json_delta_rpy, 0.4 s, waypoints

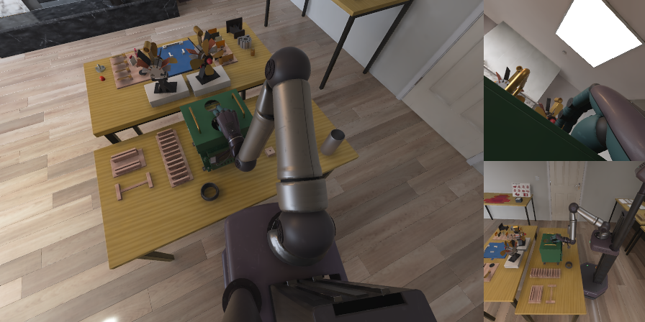R 562 167 254, 88 26 -40, 38 15 91, 4, tips 16 30 125, 22 49 122, 6 50 121, -10 43 56, -22 42 51. Base. Camera 6 145 881, 46 -7 -88, -14 -99 0

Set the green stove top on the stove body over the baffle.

{"arm": {"position": {"x": -3.8, "y": -1.8, "z": -1.0}, "rotation": {"roll": -0.7, "pitch": 4.4, "yaw": -0.5}, "grip": 0.17, "thumb": {"thumb_x": -1.0, "thumb_y": -0.7, "thumb_z": -0.6}, "index": {"index_x": 1.3, "index_y": 11.7, "index_z": 3.3}, "middle": {"middle_x": 0.0, "middle_y": 10.9, "middle_z": 4.3}, "ring": {"ring_x": 0.0, "ring_y": -2.3, "ring_z": 6.4}, "little": {"little_x": 0.9, "little_y": -2.2, "little_z": 5.2}}, "base": {"forward": 0.1, "left": 0.0, "turn_left": 0.0}}
